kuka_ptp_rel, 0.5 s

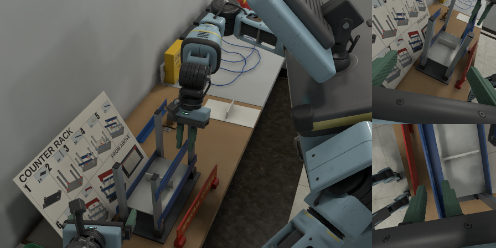R joints 118 33 -100 118 -89 64 9, 415 -48 207, 8 30 -95, 97 -26 0, 25. L joints 63 32 -6 76 -80 101 -63, 551 266 264, 5 -91 -40, -100 -5 -1, 110. Torso joints 465. Base. Camera 294 826 986, 10 -78 -62, -99 -13 -1

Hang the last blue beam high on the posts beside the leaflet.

R: PTP_REL {A1 3.55, A2 5.93, A3 3.17, A4 -0.07, A5 6.93, A6 2.23, A7 -6.53}
L: PTP_REL {A1 -0.20, A2 -0.09, A3 -0.11, A4 -0.21, A5 -0.12, A6 -0.07, A7 -0.21}
SET_torso({t1 1.2})
